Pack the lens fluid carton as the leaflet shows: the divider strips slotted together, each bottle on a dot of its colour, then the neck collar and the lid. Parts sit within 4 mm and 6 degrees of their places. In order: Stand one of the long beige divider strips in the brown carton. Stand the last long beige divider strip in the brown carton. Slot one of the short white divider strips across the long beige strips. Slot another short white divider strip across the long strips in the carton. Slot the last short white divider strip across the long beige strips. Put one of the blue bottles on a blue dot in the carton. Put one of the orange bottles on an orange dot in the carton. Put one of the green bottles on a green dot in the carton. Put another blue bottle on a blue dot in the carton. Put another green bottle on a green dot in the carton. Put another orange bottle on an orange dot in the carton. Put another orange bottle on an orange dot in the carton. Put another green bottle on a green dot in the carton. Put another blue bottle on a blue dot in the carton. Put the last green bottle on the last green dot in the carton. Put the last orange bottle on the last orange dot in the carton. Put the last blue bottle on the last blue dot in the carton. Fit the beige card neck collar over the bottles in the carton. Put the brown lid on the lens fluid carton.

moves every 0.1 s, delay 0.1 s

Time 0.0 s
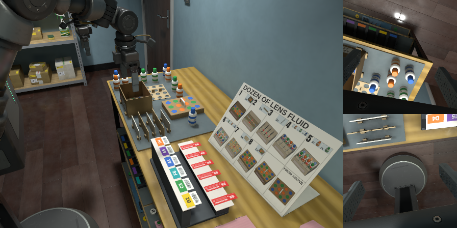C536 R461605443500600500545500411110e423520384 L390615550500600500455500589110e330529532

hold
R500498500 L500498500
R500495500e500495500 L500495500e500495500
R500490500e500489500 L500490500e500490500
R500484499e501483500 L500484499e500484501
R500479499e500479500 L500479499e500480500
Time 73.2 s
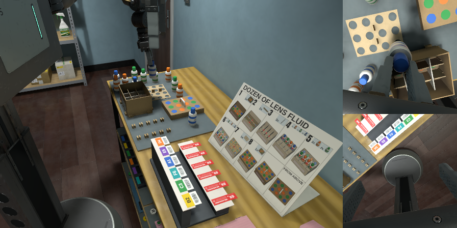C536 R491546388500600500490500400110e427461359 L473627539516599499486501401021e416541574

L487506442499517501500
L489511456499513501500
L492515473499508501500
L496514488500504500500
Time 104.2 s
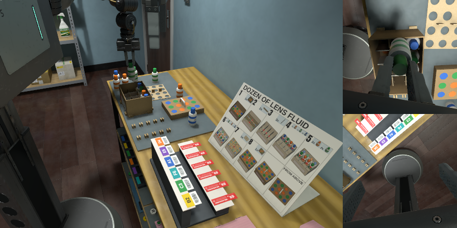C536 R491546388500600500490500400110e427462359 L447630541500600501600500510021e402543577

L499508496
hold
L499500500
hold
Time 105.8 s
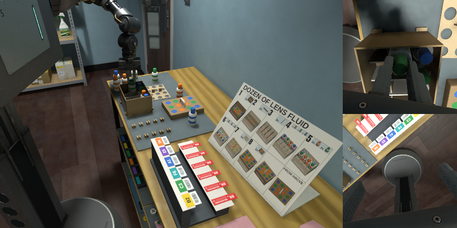C536 R491546388500600500490500400110e427462359 L446655539499600500599501510021e411549575

L500515500
L499508499500500500514
L499503499500500500505
L500500499
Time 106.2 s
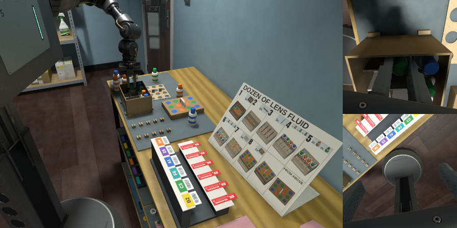C536 R491546388500600500490500400110e427462359 L446660539500600500599500510021e414552574

hold
hold
L500500500
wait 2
L500493500
L500485500
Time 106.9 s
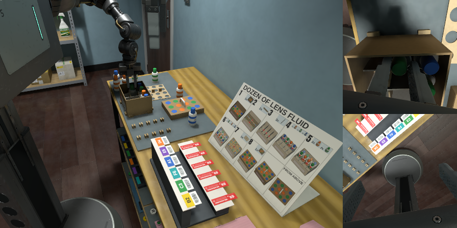C536 R491546388500600500490500400110e427462359 L446660539500600500599500510026e414552574

L499473501
L498466503
L494470513
L488480525
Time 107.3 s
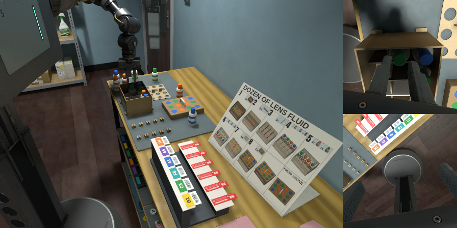C536 R491546388500600500490500400110e427462359 L446651540500600500599500510026e410549576

L481491539
L477497549500500500518
L474500556e457486504
L474501555e463489502
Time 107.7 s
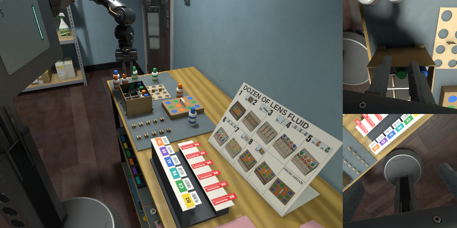C536 R491546388500600500490500400110e427462359 L440646553500600500599500510026e396543578

L479507544e475494501
L485512532
L492514518
L497512507
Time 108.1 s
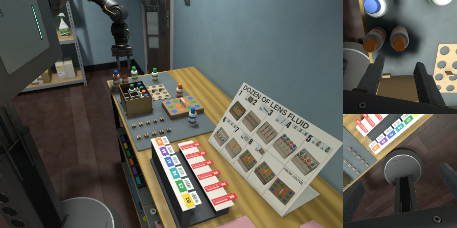C536 R490546388500600500490500400110e427462359 L432649572500600500599500510044e386540579

L500507501
hold
hold
hold
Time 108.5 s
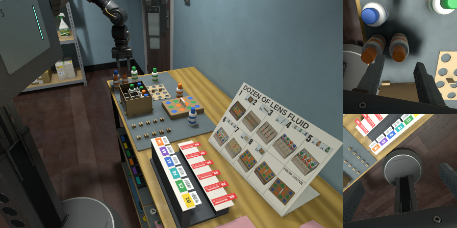C536 R491546388500600500490500400110e427462359 L431652574500600500599500510044e387540579

hold
L499504500500500500490
L499510500
L499518500
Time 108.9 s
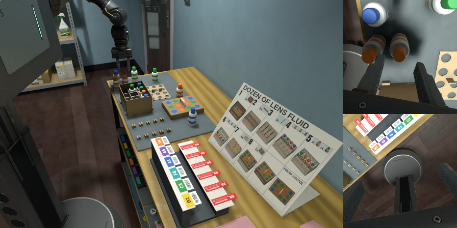C536 R491546388500600500490500400110e427462359 L431652574500600500599500510044e387540579

L499523499
L500519500
L500512500
hold
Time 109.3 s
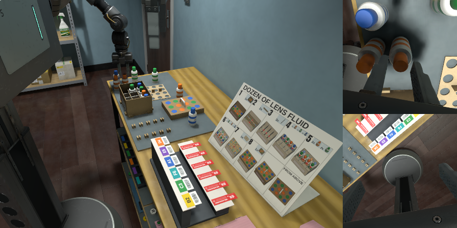C536 R491546388500600500490500400110e427462359 L431660574500600500599500510034e392543579

L499501499
hold
L500500499500500500466
hold
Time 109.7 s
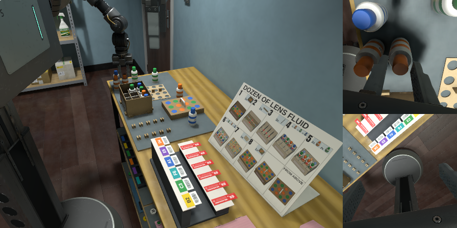C536 R491546388500600500490500400110e427462359 L431661574500600500599500510034e393543578

hold
hold
hold
hold
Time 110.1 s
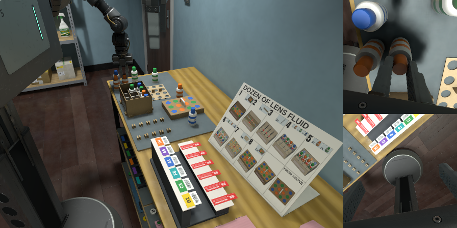C536 R491546388500600500490500400110e427462359 L431661573500600500599500510021e393543578

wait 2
L500493500
L501484499
L503468492
L507453482
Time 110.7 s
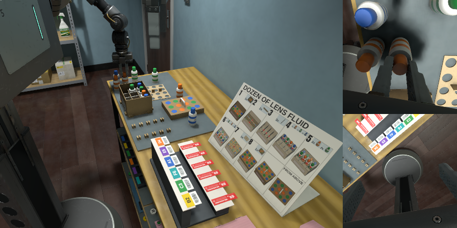C536 R491546388500600500490500400110e427462359 L431658573500600500599500510021e391542579

L515443466
L521442453
L526450444
L528461441
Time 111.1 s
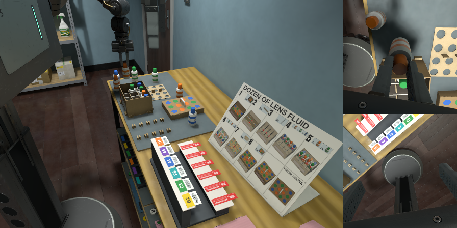C536 R490546388500600500490500400110e427462359 L437636559501600500599499510021e386539579

L528476440
L526490442
L521504452
L516512464
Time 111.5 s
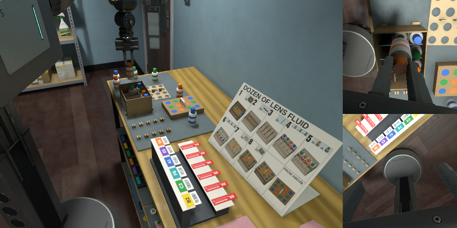C536 R491546388500600500490500400110e427462359 L447628536500600500599500510021e403543577

L509514479
L504512491
L500507497
hold
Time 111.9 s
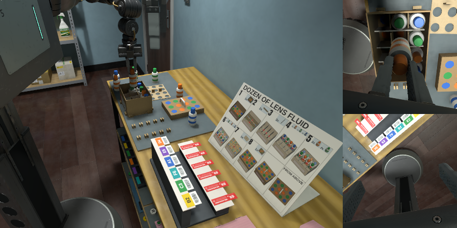C536 R491546388500600500490500400110e427462359 L450633529500600500599500510021e415547574

hold
hold
hold
hold
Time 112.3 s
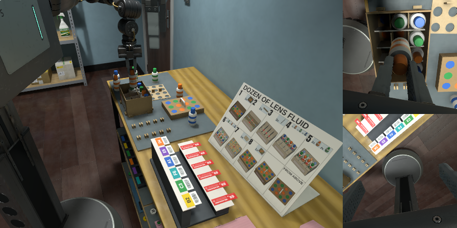C536 R491546388500600500490500400110e427462359 L450633529500600500599500510021e415547574

L499503501
L499507501
L499517500e504501499
L500525499
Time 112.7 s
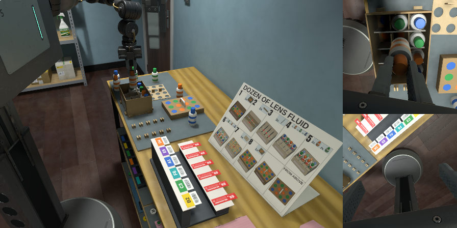C536 R491546388500600500490500400110e427462359 L450635529500600500599500510021e415548574

L501531500
L500534500
L499535500
L499533500
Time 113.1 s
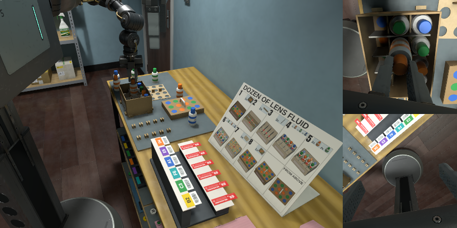C536 R491546388500600500490500400110e427462359 L450648529499600500599501510021e418551573

L499529500
L500524500
L500515499
L500508500500500499514
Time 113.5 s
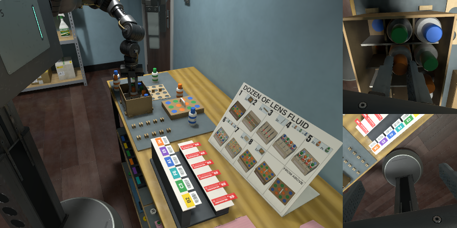C536 R491546388500600500490500400110e427462359 L450659529500600500599500510021e421556571

L500503500500500499505
hold
hold
hold
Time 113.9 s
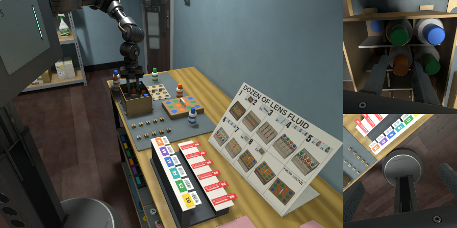C536 R491546388500600500490500400110e427462359 L450661529500600500599500510027e421557571

hold
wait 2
L500493500
L500485500
L499472500
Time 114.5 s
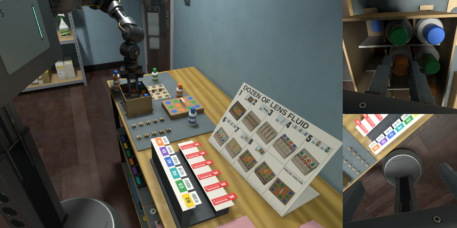C536 R491546388500600500490500400110e427462359 L450660529500600500599500510026e421556571

L497466502
L491470511
L482481522
L471491534
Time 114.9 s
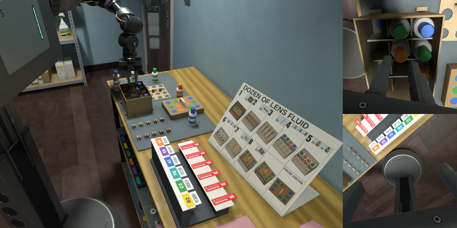C536 R491546388500600500490500400110e427462359 L449648531501600500599499510026e416551574

L465497543500500501518
L460500549
L460500548
L460499548e449477501
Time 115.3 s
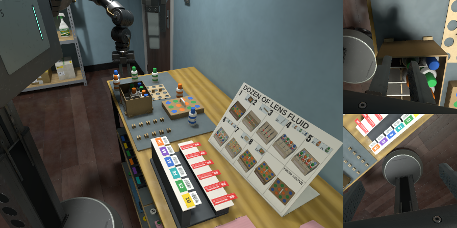C536 R491546388500600500490500400110e427462359 L437646546500600500599500510027e397543578

L462500546e455480498
L469506538e467487498
L476513529
L488515516
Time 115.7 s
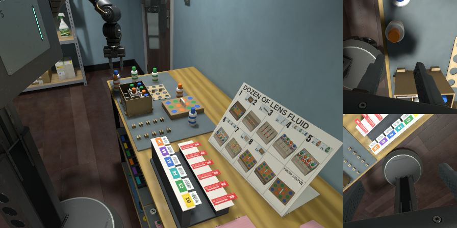C536 R491546388500600500490500400110e426462359 L422647564500600500599500510044e380535578

L495513506
L500506501
hold
hold
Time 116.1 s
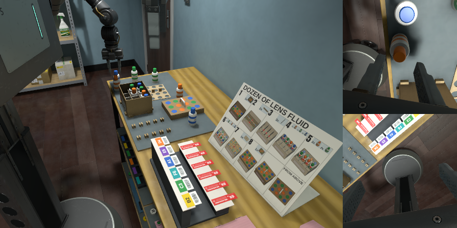C536 R491546388500600500490500400110e427461359 L419652569500600500600500510044e380535578

hold
hold
L500505500500499500490
L499510499
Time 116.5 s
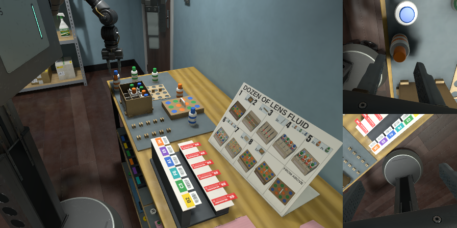C536 R491546388500600500490500400110e427461359 L419652569500600500599500510044e380535578

L499518499500500500500
L499522499
L500520499
L500513500
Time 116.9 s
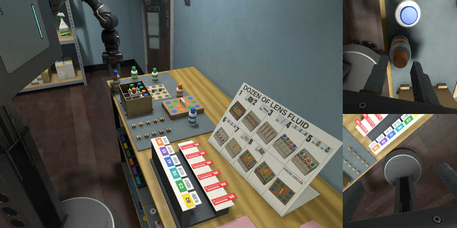C536 R491546388500600500490500400110e427461359 L419658569500600500599500510034e384538579

hold
hold
hold
L500500499500500500466
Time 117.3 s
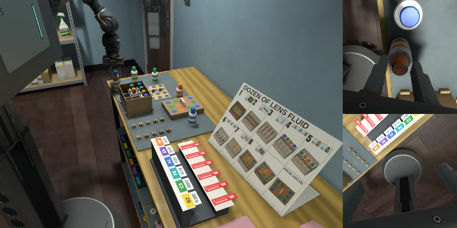C536 R491546388500600500490500400110e427461359 L419662569500600500599500510034e387539579

L500500500
hold
hold
hold
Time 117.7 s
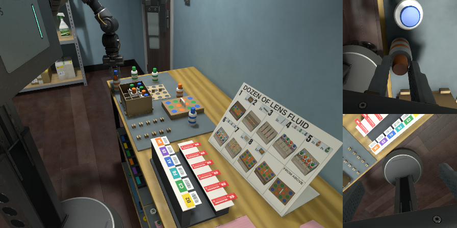C536 R491546388500600500490500400110e427461359 L419662569500600500599500510022e387539579

hold
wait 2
L500493499
L501485498
L505468493
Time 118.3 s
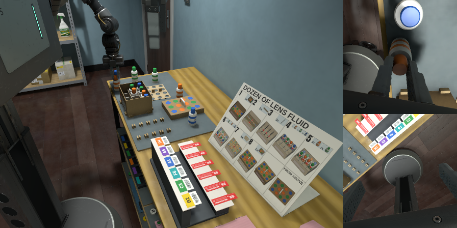C536 R491546388500600500490500400110e427461359 L419661569500600500599500510021e386539579

L510453485
L521443471e486492498
L530442459
L536449452
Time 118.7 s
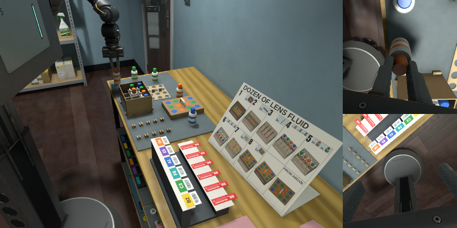C536 R491546388500600500490500400110e427461359 L423645563500600500599500511021e379534578

L539460449
L540477448
L540489448
L536496451
